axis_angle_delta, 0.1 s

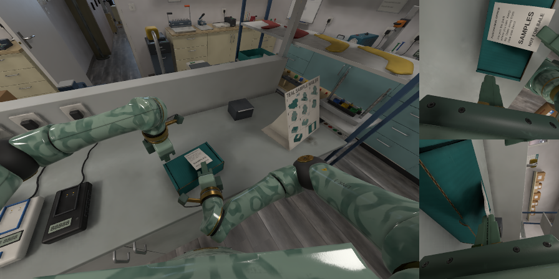R 403 -8 105, 96 11 -25, 23 14 96, 0. L 422 125 148, 3 1 -100, -86 -50 -3, 0. Base. Head -5 49. Camera 124 -7 574, 66 -5 -75, -8 -100 0

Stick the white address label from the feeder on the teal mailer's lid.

right position: -0.2 -0.1 -1.1; rotation: 0.01 0.34 0.94 0.1; gripper: 0.0
left position: 2.1 -4.8 -0.8; rotation: -0.28 -0.13 -0.95 0.4; gripper: 0.0
base: 0.0 0.0 0.0
head: 0.2 0.0
